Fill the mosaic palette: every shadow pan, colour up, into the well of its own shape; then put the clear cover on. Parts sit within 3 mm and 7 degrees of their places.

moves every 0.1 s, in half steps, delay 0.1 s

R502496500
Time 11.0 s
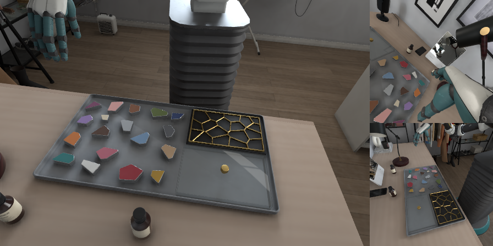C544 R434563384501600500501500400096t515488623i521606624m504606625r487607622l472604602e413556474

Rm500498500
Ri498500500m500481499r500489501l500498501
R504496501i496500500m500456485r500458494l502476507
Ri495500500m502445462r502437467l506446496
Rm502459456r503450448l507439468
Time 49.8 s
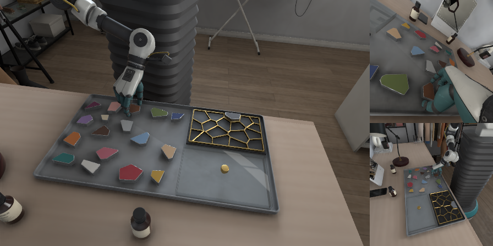C544 R463629403500600500454500411034t515513624i515581625m506544575r490540566l479539560e408556464

Ri500495500
Rt500504500i500495500
Rt500504500i500495500
Rt500501500i500498500
Rt500506499i500494499m500500498r500500498l500500498
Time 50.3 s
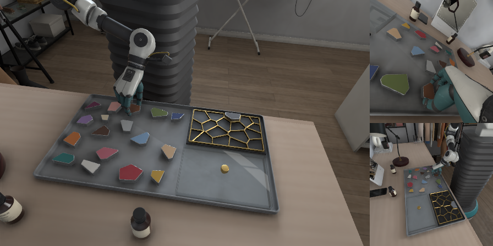C544 R463629403500600500454500411026t515518625i515575626m506543575r490540566l479539560e408556464

Rt501510498i501490498m500500497r500500497
Rt501511498i501489498m500500497l501500497
Rt501512498i501488498m500500497r500500497
Rm500500497r500500497l501501497
Rm500500497
Rm500500497r500500497l500500498
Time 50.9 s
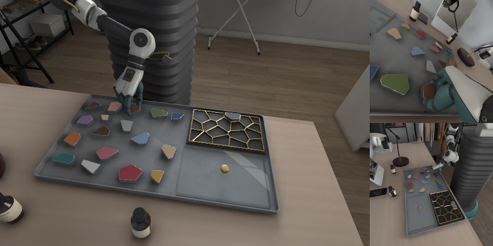C544 R463629403500600500454500411024t515520624i515574625m506544570r491540562l479540556e408556464

R502496500m500500497l500500498
R502492500m500500497r499500497l500500498
R502484500
R502476500t500512498m500500497r500501498l500501498
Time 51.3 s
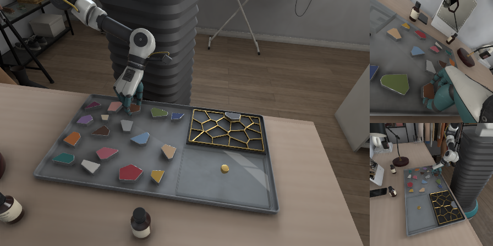C544 R463629403500600500454500411024t515520624i515574625m506544566r490540559l479540553e408556463

R504468501500498500500
R519462498500490500500
R536460495500482502500m500501499r499501499l500501499
R561462488500470502500
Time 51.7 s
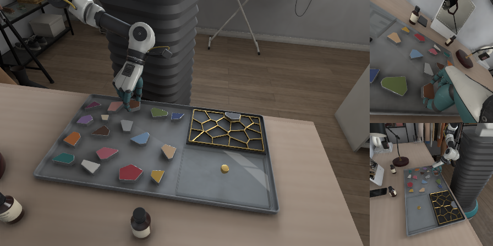C544 R464623403500600500456500410024t515520624i515574625m506544563r491541557l479541552e406555462

R580470487500460500500
R595478482500450500500r500502499
R604486480500446500500
R608492479500444500500
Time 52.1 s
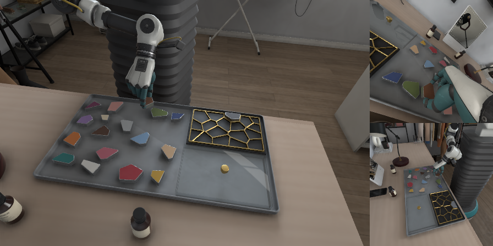C544 R477618400500600500479500402024t515520624i515574625m506545563r490542556l478542551e412560461

R608496479500444500500
R608498479500442500500
R610496480500442500500
R610498480500442500500
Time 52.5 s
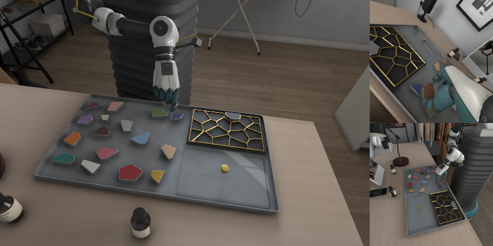C544 R498617396499600500518500402024t515520624i515574625m506545563r490543556l478542551e423567458

R608498479500444498500
R608498479500442498500
R606496479500442500500
R608496479500442500500
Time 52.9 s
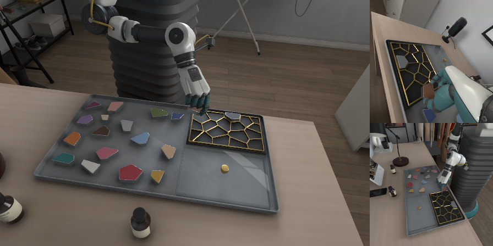C544 R519617392500600500553501415024t515520624i515574625m506545563r490543556l478542551e436572451

R606498479500444500500
R597502483500450500500
R586506484500456498500
R569512488500464498500
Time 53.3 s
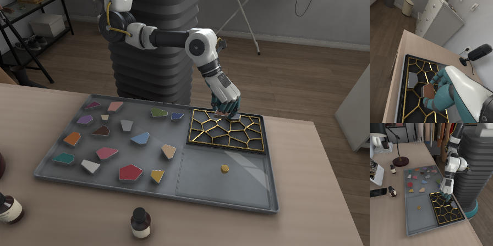C544 R540617387499600500581501441024t515520624i515574625m506545563r490543556l478542551e453574443

R552516490500472500500
R532518496500480500500
R519514498498488500500
R508508500
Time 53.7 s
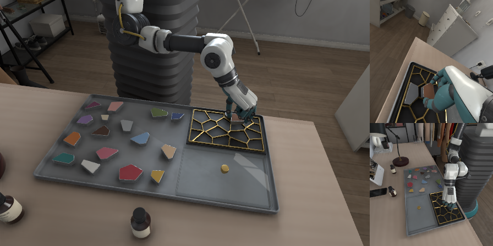C544 R551621385499600501591501459024t515520624i515574625m506545563r490543556l478542551e463574438

hold
R501496502500500498500
hold
R500496502
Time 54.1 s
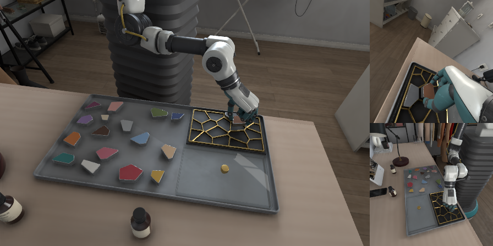C544 R552622385500600500592500461024t515520624i515574625m506545563r490543556l478542551e464574438

hold
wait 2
R497498503
hold
hold
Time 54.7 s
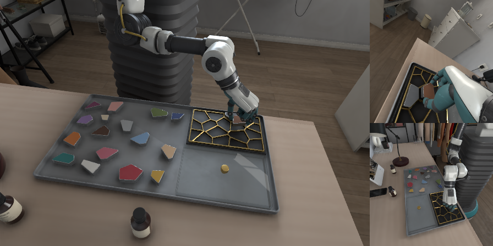C544 R552622385500600500592500461024t515520624i515574625m506545563r490543556l478542551e464574438

hold
R502506500
R502514499500502502500
R502516499
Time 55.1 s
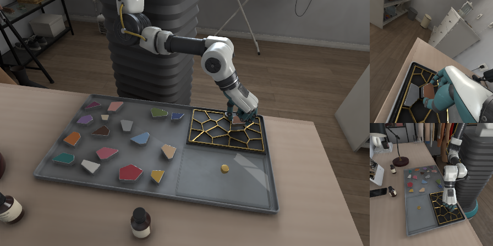C544 R552623385500600500592500461024t515520624i515574625m506545563r490543556l478542551e463574438

R502514500
R502510500
R502506500
R500502502
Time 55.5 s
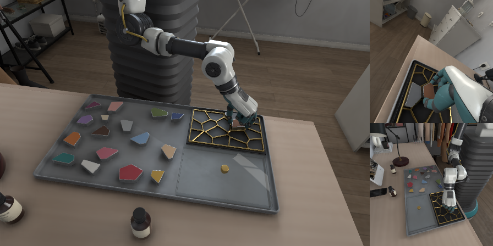C544 R552626385499600500592501460024t514520624i515574625m506545563r490543556l478542551e465574439

Rt501509499i501491499
R500498502t500503500i500497500
Rt500499500i500501500
Rt500497500i500503500
Rt500497500i500504500
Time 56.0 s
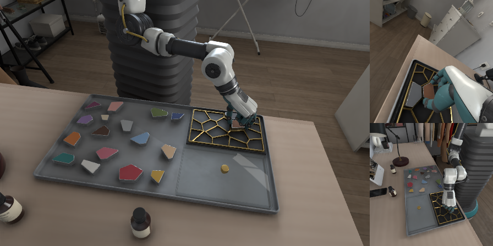C544 R552627385499600500592500460026t514518625i515575626m506545563r490543556l478542551e465574439

hold
Rt500498500m500499502r500499502l500499501
Rm500499506r500498504l500498504
Rm500499508r500497505l501497504
